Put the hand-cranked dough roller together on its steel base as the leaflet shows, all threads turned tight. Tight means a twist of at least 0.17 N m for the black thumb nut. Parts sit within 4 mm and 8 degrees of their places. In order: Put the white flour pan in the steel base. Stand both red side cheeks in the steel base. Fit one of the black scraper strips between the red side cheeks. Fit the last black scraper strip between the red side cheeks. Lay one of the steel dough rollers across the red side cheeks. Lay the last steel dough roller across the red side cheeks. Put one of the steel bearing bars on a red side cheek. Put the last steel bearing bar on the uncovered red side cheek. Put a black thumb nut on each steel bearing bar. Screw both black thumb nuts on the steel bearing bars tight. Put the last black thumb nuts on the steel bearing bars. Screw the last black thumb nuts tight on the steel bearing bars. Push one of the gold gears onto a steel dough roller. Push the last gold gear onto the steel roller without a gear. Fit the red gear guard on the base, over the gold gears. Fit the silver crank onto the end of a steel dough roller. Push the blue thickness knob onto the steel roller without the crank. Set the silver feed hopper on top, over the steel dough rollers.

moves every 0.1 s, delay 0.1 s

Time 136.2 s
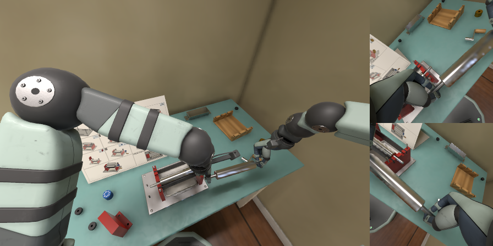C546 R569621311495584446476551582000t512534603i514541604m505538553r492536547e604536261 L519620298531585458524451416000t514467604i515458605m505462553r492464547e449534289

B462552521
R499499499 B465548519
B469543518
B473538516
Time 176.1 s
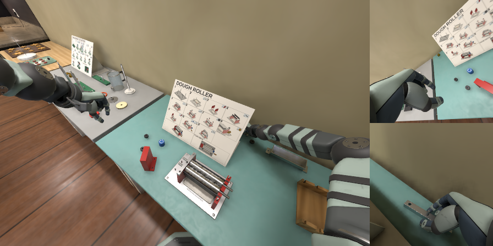C546 R578656382456587522546501589008t513524604i513553606m506537562r492534555e601574292 L431581334499600499485499401012t513478605i513444605m505463562r492466555e391534253

Rt500504500i500496499
R500499499t500504500i500499499
R500493498t500501500i500496499
R503485497t500504499i501491498m500500499
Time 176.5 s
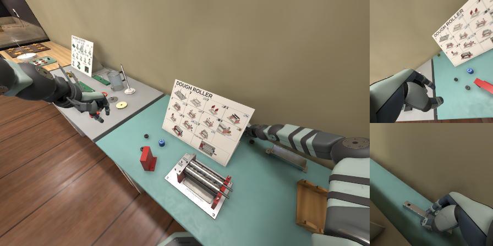C546 R578656381456587522546501589005t513526605i513551606m506537562r492534555e601573292 L431582334499600499485499401012t513478605i513444605m505463562r492466555e391534253

R512479491t500508497i502487496m500500497r500500497
R521479481t500505498i501492498
R530479473t501504499i501496499m500500497
R533480468t501503499i501497499m500500497r500500498
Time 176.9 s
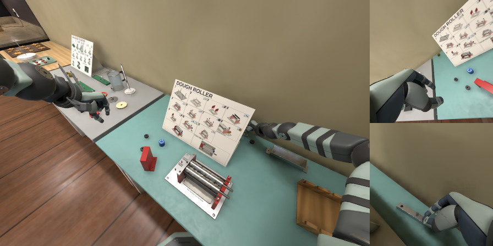C546 R584649377456587522547501589000t513531603i514541603m506537560r492534553e606569286 L431582334500600499485499401012t513478605i513444605m505463562r492466555e391534253

R534481463t500496502i499504502m500500503r500500503
R531481462500499500500t499500502i499501502
R524485468t499501501
R516489477t500505500
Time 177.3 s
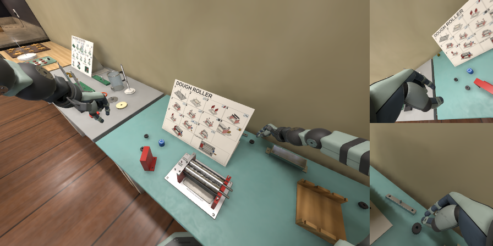C546 R598640361456587522546501589000t512530605i514543605m506537562r492534555e620567266 L431581334499600499485499401012t513478605i513444605m505463562r492466555e391534254

R508494488t500507500
hold
Rt500503499i500497499
Rt501505498i501494498m500500499r500500499
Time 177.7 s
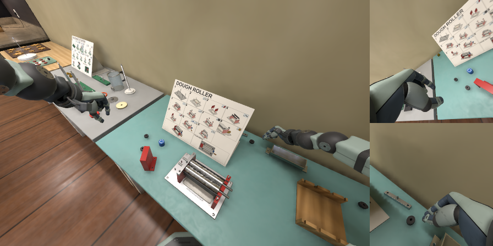C546 R600639358456587522546501589000t512534605i514544606m506537562r492534555e621568262 L431582334499600499485499401012t513478605i513444605m505463562r492466555e391534254

R494501504t501501498i501498499
R488504512t500493500i499508501r499500500
R480508522t500486500i498516500m500500501r500500501
R475511529500501500500t500486500i498516500
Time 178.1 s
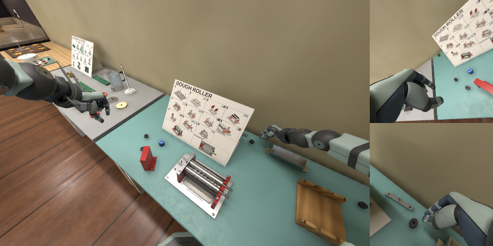C546 R596641364456587522546501589002t512529605i513549606m506537561r491534555e618566269 L431581334499600500485499401012t513478605i513444605m505463562r492466555e391534254

R471512530
R472512528
R473512524500500500500i500502500
R475512520
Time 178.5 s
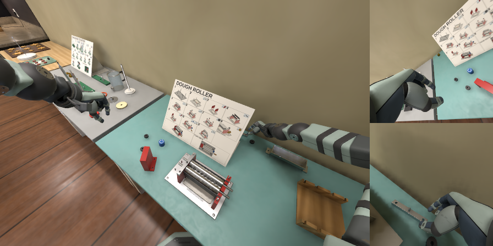C546 R585647375456587522546502589017t513519604i512560605m506537562r492534555e608567284 L431582334499600499485499401012t513478605i513444605m505463562r492466555e391534253

R480512514
R485513510
R490513507
R493514504
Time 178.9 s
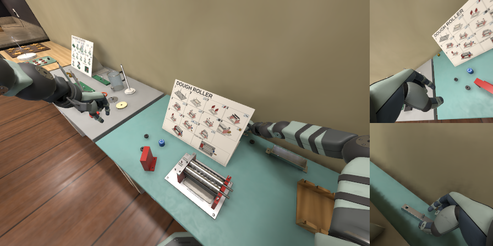C546 R578652381456587521546502589017t513519604i513560605m506537562r492534555e602570291 L431581334499600499485499401012t513478605i513444605m505463562r492466555e391534253

R496510501
hold
R500499499
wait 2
R501501498t500503500i500497500
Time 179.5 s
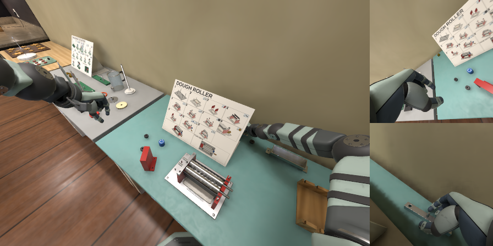C546 R577655381456587522546501589017t513519604i513560605m506537562r492534555e601572292 L431581334500600499485499401012t513478605i513444605m505463562r492466555e391534253

R501503498500500499500t500505500i500495500
R501503498t500505500i500495500
Rt500504500i500494500
Rt500504500i501494500
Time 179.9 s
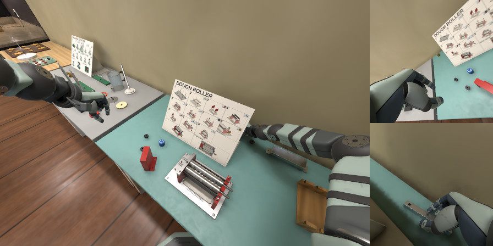C546 R577656381457588522546501589010t513523604i513555605m506537562r492534555e601572292 L431581334500600499485499401012t513478605i513444605m505463562r492466555e391534253

Ri501494500
Rt500504500i501494500
Rt500504500i500500499
Rt500501500i500497499
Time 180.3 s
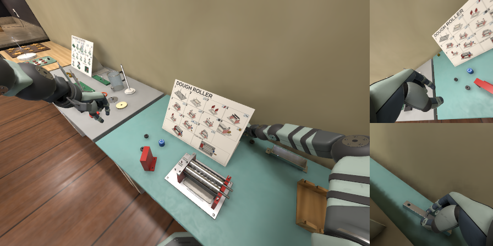C546 R577656381457588522547501589005t513526605i513550606m506537562r492534555e601572292 L431581334499600499485499401012t513478605i513444605m505463562r492466555e391534253

Rt500504499i501493498m500500499r500500499
Rt501508497i502488497m500500497r500500497
Rt501511497i502487496
Rm500500497
R500493499t501512496m500500497r500500498
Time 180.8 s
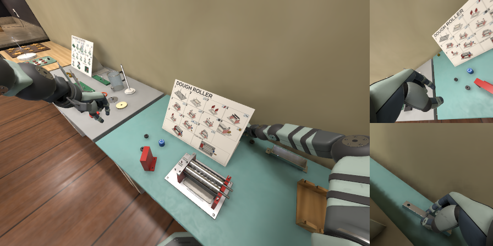C546 R577656381457588522547501589003t513527604i514548605m506537560r492534553e601572292 L431581334499600499485499401012t513478605i513444605m505463562r492466555e391534253

R500487498r500500498
R504482496m500500497r500500498
R511481491
R520481483i502488496m500500497r500500498
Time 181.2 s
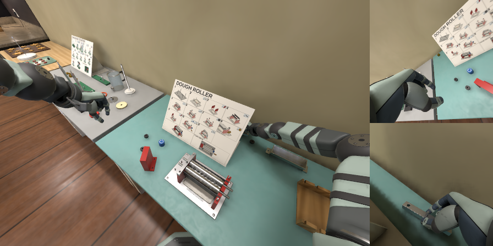C546 R578652380457588522547501589003t513527604i513549606m506537557r492534551e603568289 L431582334500600499485499401012t513478605i513444605m505463562r492466555e391534253

R526481477
R529483472e525495469
R528483470m500500498r500501498e525498466
R526483468
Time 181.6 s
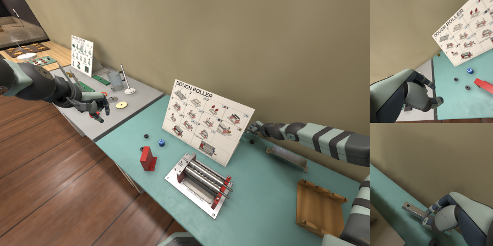C546 R589645371457588522547501588003t512527604i513549606m506537554r492534549e613566276 L431581334500600499485499401012t513478605i513444605m505463562r492466555e391534253

R525484468
R520487473
R514491480r499501499
R506494489
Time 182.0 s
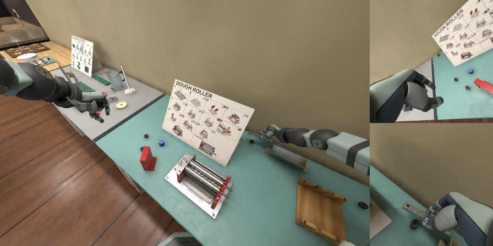C546 R598639360457587522547501588003t512527604i513549606m506537553r492535548e621567263 L431581334499600499485499401012t513478605i513444605m505463562r492466555e391534254

hold
hold
hold
hold
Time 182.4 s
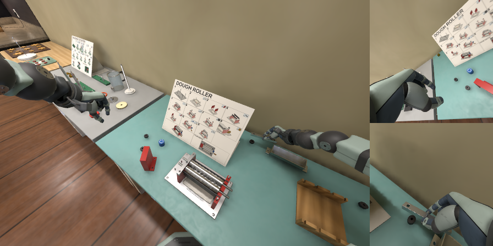C546 R599638358457588521546501589003t512527604i513549606m506537553r491536547e621567261 L431582334499600499485499401012t513478605i513444605m505463562r492466555e391534253

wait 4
R499498499
hold
hold
R496491495500497500500
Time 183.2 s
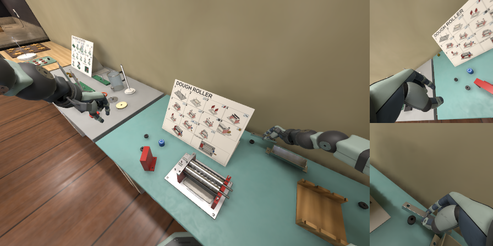C546 R599638358457587522547501589003t512527604i513549606m506537553r491536547e621567261 L431581334499600499485499401012t513478605i513444605m505463562r492466555e391534253

R490483489500494498500
R479482476500486496500
R467486464500478494500
R461489456499473493500
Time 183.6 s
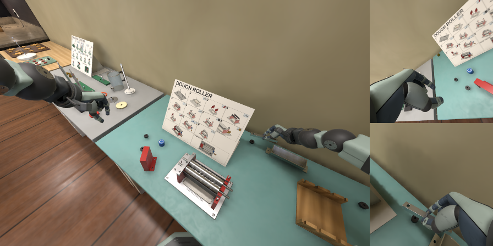C546 R593633351457589515534500594003t512527604i513549606m506537553r491536547e624569254 L431581334499600499485499401012t513478605i513444605m505463562r492466555e391534253

R458489454499471494500
R456489455499469495500
R454489458498468497500
R452488463497466498500
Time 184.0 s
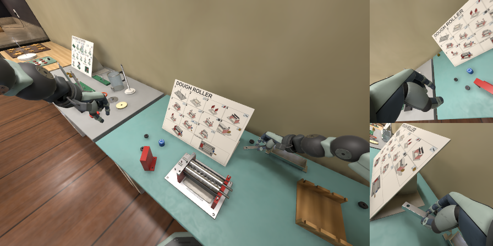C546 R576629333462592498493499600003t512527604i513549606m506537553r491536547e626575247 L431581334499600499485499401012t513478605i513444605m505463562r492466555e391534254

R450488469497465500500
R450488477497464502500
R450489484496465504500e483462537
R451489489495466506500
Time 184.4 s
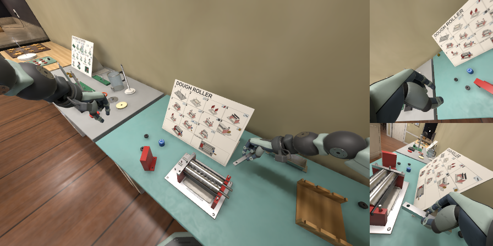C546 R557624321468592477446502584003t512527604i513549606m506537553r491536547e622562257 L431581334499600499485499401012t513478605i513444605m505463562r492466555e391534254

R454490492495468508500
R464492494497475507500
R475494495498483506500
R488496496499492504500
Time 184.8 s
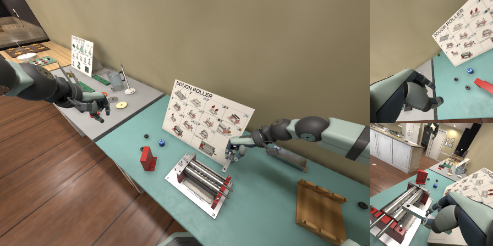C546 R540621317473587459417500556003t512527604i513549606m506537553r491536547e614554270 L431582334499600499485499401012t513478605i513444605m505463562r492466555e391534253

hold
hold
R500499499
hold
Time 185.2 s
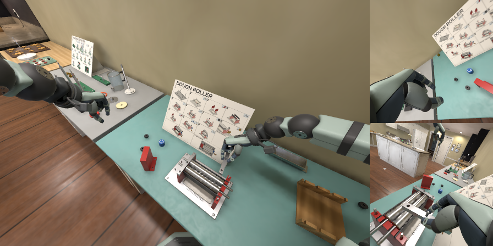C546 R538620317472586458415498552003t512527604i513549606m506537553r491536547e613554272 L431582334499600500485499401012t513478605i513444605m505463562r492466555e391534253

hold
hold
hold
R501500499
hold
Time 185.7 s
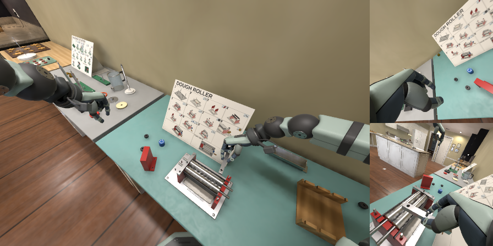C546 R538620317472586458415498553003t512527604i513549606m506537553r491536547e613554272 L431582334500600499485499401012t513478605i513444605m505463562r492466555e391534253

hold
hold
B497503500
B489511500
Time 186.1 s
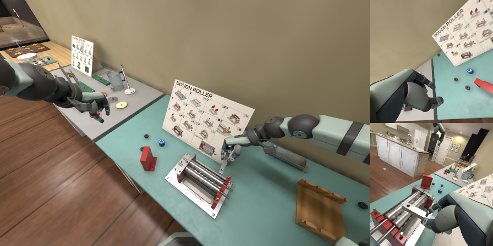C546 R539621317472586458415498553003t512527604i513549606m506537553r491536547e613554271 L431582334499600499485499401012t513478605i513444605m505463562r492466555e391534253

R499498498500500499500 B478522500
R496497495500500499500 B467532500
B460538500
Rt503511497 B458540500
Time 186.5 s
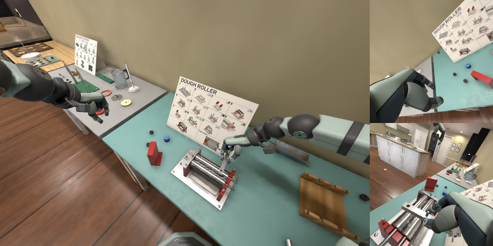C546 R538620316472586457415499552003t512527604i513549606m506537553r491536547e612554270 L431582333499600499485499401012t513478605i513444605m505463562r492466555e390535252

B461537500
B469530500
B478521500
B492508499
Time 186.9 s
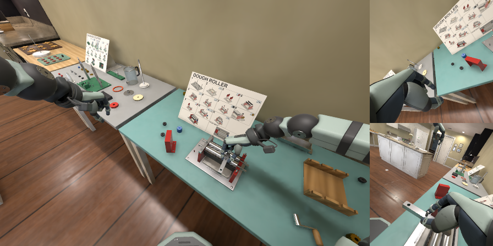C546 R539620318473586458415499553003t514527604i513549606m506537553r491536547e614554274 L432582335500600500485500401012t513478605i513444605m505463562r492466555e393534256

B506496489
B519486472
B527480457
B529479454
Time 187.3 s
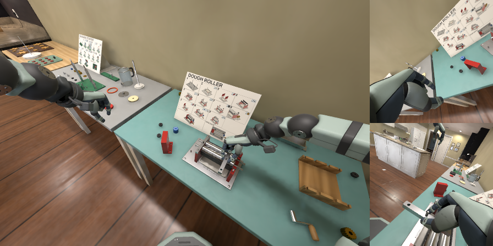C546 R539620318473586458415499553003t514527604i513549606m506537553r491536547e614554273 L432582335500600500485500401012t513478605i513444605m505463562r492466555e393534255

B523484464
B512492482
hold
hold
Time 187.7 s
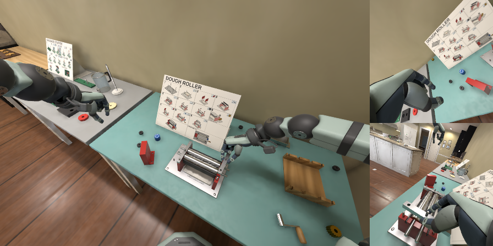C546 R538621315472586457415499553003t514527604i513548606m506537553r491536547e611554269 L431582333499600499485499401012t513478605i513444605m505463562r492466555e389534250

Rt500512497
hold
hold
hold
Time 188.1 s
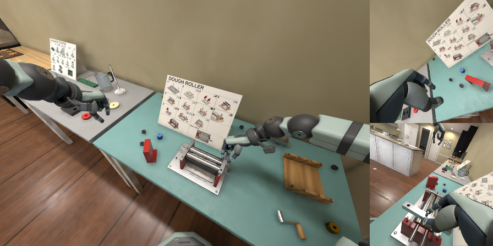C546 R539620317473586457415499553003t513527605i513549606m506537553r491536547e613554272 L431582335500600500485500401012t513478605i513444605m505463562r492466555e392534254

hold
R499497496
hold
hold
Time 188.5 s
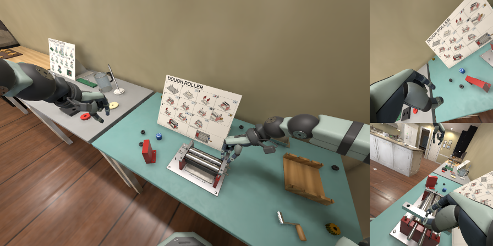C546 R539620317472586458415499553003t512527605i513549606m506537553r491536547e613554272 L431582334500600500485500401012t513478605i513444605m505463562r492466555e391534254

R500506500501500502500
R499513499502500503500
R499516497
R499514498
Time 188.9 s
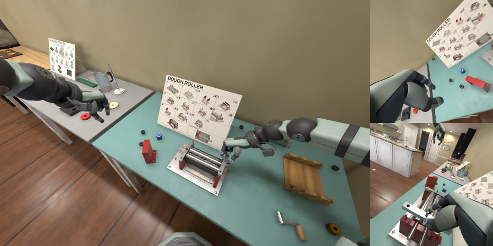C546 R538625317470586459415496553003t512527605i513549606m506537553r491536547e613556272 L431582334499600499485499401012t513478605i513444605m505463562r492466555e391534253

R500508498
R500503499500501501500
hold
R500499499500500500500
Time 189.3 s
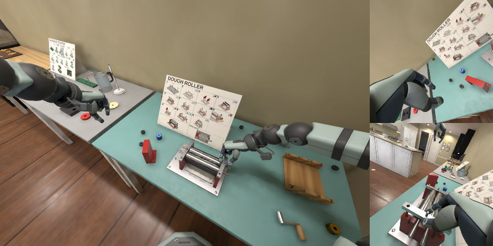C546 R538627317469586459415495553003t512527605i513549606m506537553r491536547e614558273 L431582334500600499485499401012t513478605i513444605m505463562r492466555e391534253

Rt502512496
hold
hold
R500498499499499497500
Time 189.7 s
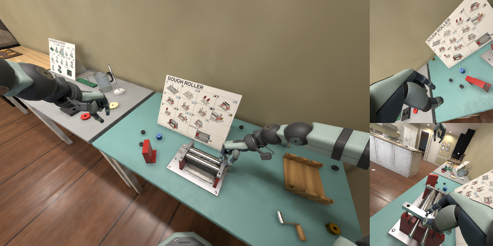C546 R538627317470586459415495553003t512527605i513549606m506537553r491536547e614558273 L431582334500600499485499401012t513478605i513444605m505463562r492466555e391534253

R500498500499499495500
R499499500499499496500
hold
R500499499
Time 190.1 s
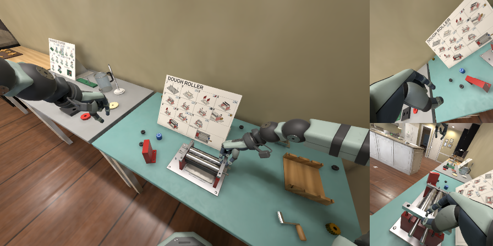C546 R538627317474587457414500552003t512527604i513549606m506537553r491536547e612555275 L431582334500600499485499401012t513478605i513444605m505463562r492466555e391534253

hold
hold
R501501499500500501500
R501503498500500503500
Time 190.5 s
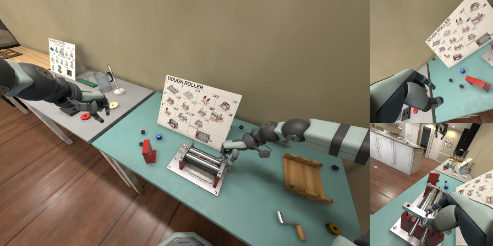C546 R538627317474587457414500552003t512527604i513549606m506537553r491536547e612556275 L431582334499600499485499401012t513478605i513444605m505463562r492466555e391534253

R501504498
R500504499
R500504499
R501505498
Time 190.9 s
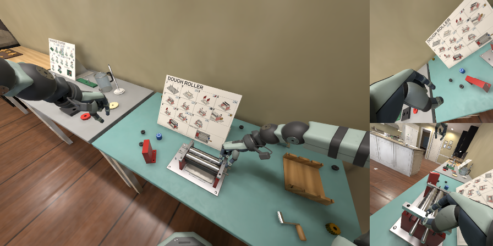C546 R538629317472586457414498552003t512527604i513549606m506537553r491536547e612557275 L431582334499600499485499401012t513478605i513444605m505463562r492466555e391534253

R501507498
R501508499
R500508499
R500508499
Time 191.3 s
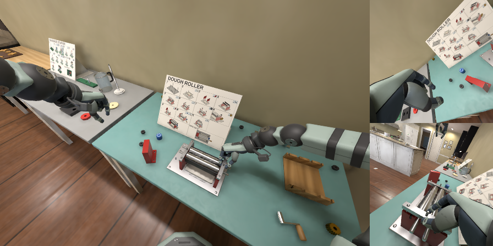C546 R539632317472586457414498552003t513527604i513549606m506537553r491536547e612558276 L431582334500600499485499401012t513478605i513444605m505463562r492466555e391534254

hold
hold
R500504498
hold
hold
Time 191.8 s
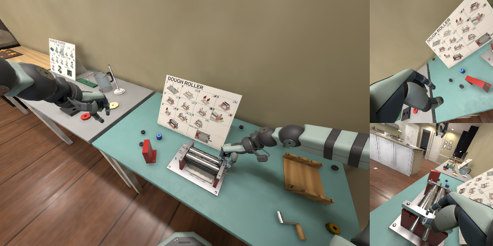C546 R539633317472586457414498552003t514527604i513548606m506537553r491536547e612559277 L431582334500600499485499401012t513478605i513444605m505463562r492466555e391534254

hold
R499503499
hold
R499498499
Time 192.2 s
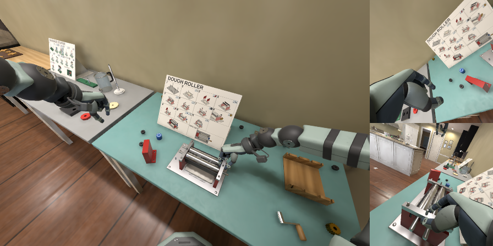C546 R538634317472586457414498552003t514527604i513548606m506537553r491536547e611559276 L431582334499600499485499401012t513478605i513444605m505463562r492466555e391534253

R500497498
R501498498
R501500499
R500503499
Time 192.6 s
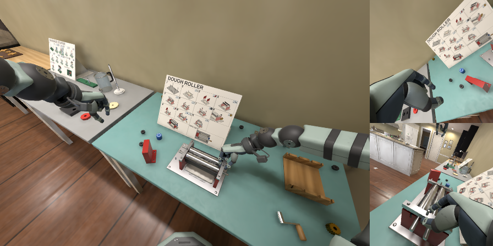C546 R539634317472586457415498552003t513527604i513549606m506537553r491536547e612559276 L431582334500600499485499401012t513478605i513444605m505463562r492466555e391534253

R500506499
R500506499
R500505498
R500505498500500499500
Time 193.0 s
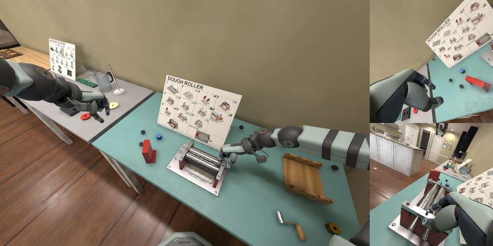C546 R538634318471586458414497552003t514526605i513548605m506537553r491536547e612559277 L431582334500600500485499401012t513478605i513444605m505463562r492466555e391534254

hold
hold
Rt499513496i501491497m500501500
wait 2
R500502498500500500500t500506498i501495498
R499500499t501500500i500499500m500499500
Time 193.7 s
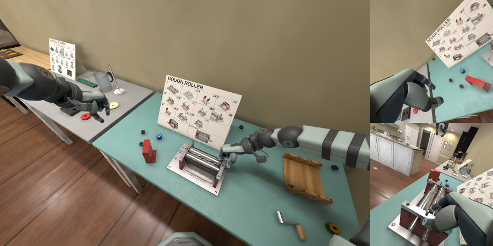C546 R538634318471586458414497552004t514526605i513547605m506538553r491536547e612559277 L431582334500600499485499401012t513478605i513444605m505463562r492466555e391534254

R499499499t500499500i500501500
R500498500
R502492502t500500499i500502500
R505485506i500502500
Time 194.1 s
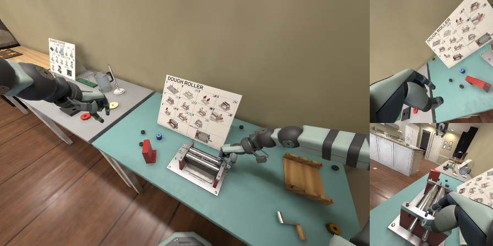C546 R538634317471586458414497552007t514523605i513549605m506537553r491536547e611559276 L431582334499600499485499401012t513478605i513444605m505463562r492466555e391534253

R506481508t500496500i499505500
R506483507i499507500m500500502r500499504
R504489504t499498500m500499506r501498505
Rt499501500i500504500m500500505r501498506
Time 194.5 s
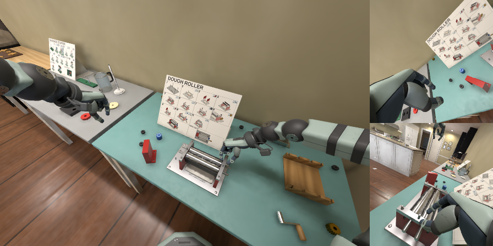C546 R541627321471586458414497552012t514521605i513554605m506537554r491535548e611556275 L431582334500600499485499401012t513478605i513444605m505463562r492466555e391534253

R500499499r500499505
Rm499500502
Rr500500502
Rm499500502 Lt499503500i500495501m500500504
